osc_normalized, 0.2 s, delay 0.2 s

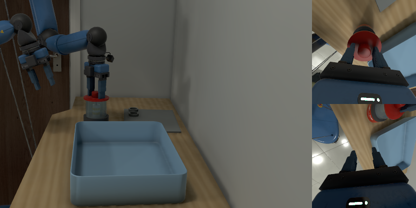R 348 -117 223, 32 12 -94, 90 27 34, 46. L 476 40 168, 0 0 -100, 93 -38 0, 52. Base. Camera 1175 -1358 561, -30 92 -26, 95 32 5

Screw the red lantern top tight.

[0.000, 0.000, 0.000, 0.000, 0.000, 0.000, 0.02, -0.009, 0.008, 0.106, 0.000, 0.000, 0.000, -0.11, 0.000, 0.000, 0.000]
